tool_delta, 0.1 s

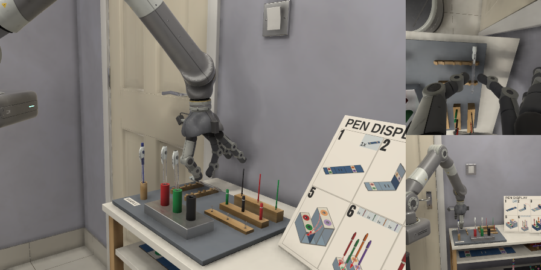R 10 292 979, 7 100 6, 77 -9 63, 17, tips 0 -21 176, 30 124 157, 0 19 178, -30 124 157. Base. Camera 1118, 0 19 98, 100 -3 0

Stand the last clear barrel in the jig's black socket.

R501500514500500500501t500500500i500500500m500500500r500500500 B500500500
